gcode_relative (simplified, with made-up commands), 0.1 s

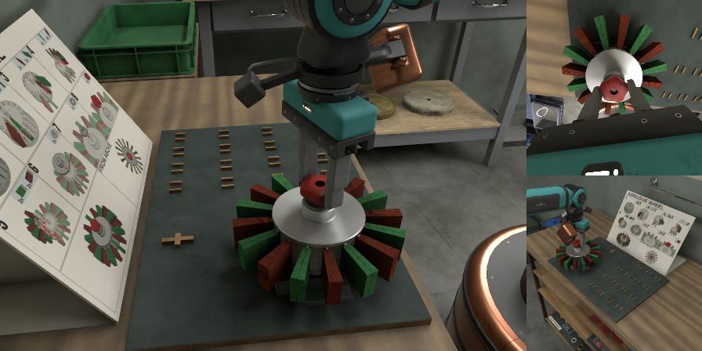R 696 220 131, 0 0 -100, 47 -88 0, 46. Camera 755 647 441, 2 -82 -57, -100 -1 -1

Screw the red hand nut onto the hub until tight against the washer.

G91 G1 X0.0 Y0.0 Z0.0 A0.0 B0.0 C0.0 S58.9
